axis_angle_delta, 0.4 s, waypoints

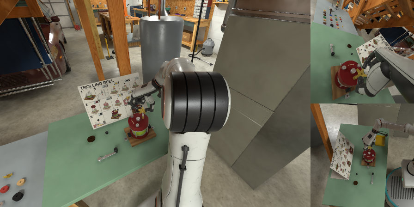R 539 -153 190, 3 2 -100, 73 68 4, 20, tips 24 38 155, 24 95 157, 9 64 90, -15 61 80, -31 59 73. Base. Camera 12 108 722, 64 -43 -63, -56 -83 0

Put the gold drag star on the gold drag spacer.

position: -0.1 0.0 -1.5; rotation: 0.42 -0.90 0.10 0.1; gripper: 0.5; thumb: 0.0 0.9 -0.3; index: 0.1 -0.9 -0.3; middle: 0.0 0.0 0.1; ring: 0.0 0.0 0.0; little: 0.1 0.0 0.0
base: 0.0 0.0 0.0
